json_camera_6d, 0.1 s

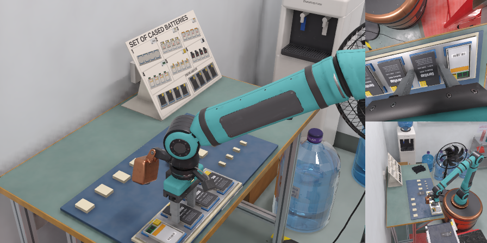R 2 227 1177, -1 85 52, -56 43 -71, 61. Camera 863, 0 -85 -53
{"arm": {"position": [0.002, 0.227, 1.177], "rotation": [0.830, 0.298, -0.472, -0.558, 0.431, -0.709], "gripper": 0.061}}

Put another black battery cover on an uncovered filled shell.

{"arm": {"position": [0.002, 0.227, 1.177], "rotation": [0.830, 0.298, -0.472, -0.558, 0.431, -0.709], "gripper": 0.068}}
